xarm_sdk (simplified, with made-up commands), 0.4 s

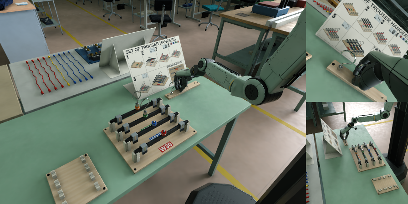R 576 -274 35, 8 -3 -100, 95 -31 9, 7, tips 20 44 149, 28 71 150, 5 70 150, -16 65 145. Base. Camera 177 621 709, 43 -64 -63, -82 -57 2
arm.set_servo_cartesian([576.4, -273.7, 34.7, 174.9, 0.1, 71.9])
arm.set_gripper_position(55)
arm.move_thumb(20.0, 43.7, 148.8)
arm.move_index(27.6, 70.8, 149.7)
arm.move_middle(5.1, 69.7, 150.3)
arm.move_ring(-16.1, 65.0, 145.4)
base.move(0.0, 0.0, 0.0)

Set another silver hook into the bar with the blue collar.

arm.set_servo_cartesian([577.5, -271.7, 68.8, 174.9, 0.1, 71.9])
arm.set_gripper_position(0)
arm.move_thumb(20.7, 52.5, 146.4)
arm.move_index(27.2, 67.1, 148.3)
arm.move_middle(5.4, 66.0, 148.9)
arm.move_ring(-16.1, 65.7, 145.4)
